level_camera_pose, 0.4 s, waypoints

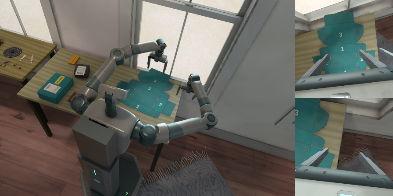R 464 1300 1101, 0 98 17, 96 5 -27, 128. L 198 1170 1261, 0 100 0, 91 0 -41, 128. Base. Camera 2178, 8 77 63, 99 -11 0
R616825525500598517596505473128 L550793565500600500591500459128 B500500500

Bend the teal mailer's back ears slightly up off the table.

R597818532497600502590504456128 L549793565
